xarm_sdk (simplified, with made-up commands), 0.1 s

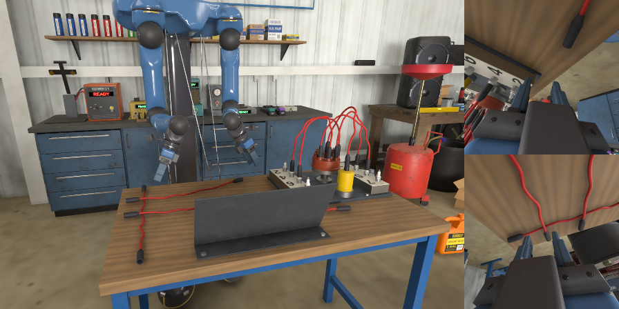R 377 -336 96, -9 -42 -90, 90 -42 11, 41. L 455 90 95, 15 45 -88, -99 5 -14, 40. Base. Camera 1416 -699 515, -78 55 -30, 57 82 0
right.set_servo_cartesian([377.2, -335.7, 95.8, 173.4, 24.4, 62.4])
right.set_gripper_position(367)
left.set_servo_cartesian([454.6, 89.6, 95.1, -170.9, 26.6, -88.8])
left.set_gripper_position(366)
base.move(0.0, 0.0, 0.0)

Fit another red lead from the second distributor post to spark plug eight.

right.set_servo_cartesian([360.8, -394.9, 83.5, 177.5, 34.3, 66.9])
left.set_servo_cartesian([437.4, 45.6, 81.0, -175.8, 34.8, -95.8])
base.move(-0.1, -0.1, 0.0)
